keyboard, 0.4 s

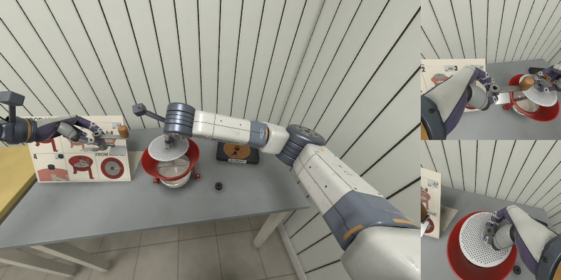R -153 382 409, -39 92 3, 8 0 100, 21, tips 16 30 124, 24 65 125, 7 66 125, -10 43 56, -22 41 51. L -360 321 365, 63 77 13, 20 0 -98, 16, tips 14 -30 124, 24 -61 125, 5 -62 124, -10 -43 56, -22 -42 50. Base. Camera 1396, 0 67 74, 100 0 0

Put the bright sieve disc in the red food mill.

R> f10 s1 x15 L> x15 thumb 1 0 0 index -1 1 0 middle 0 -1 2
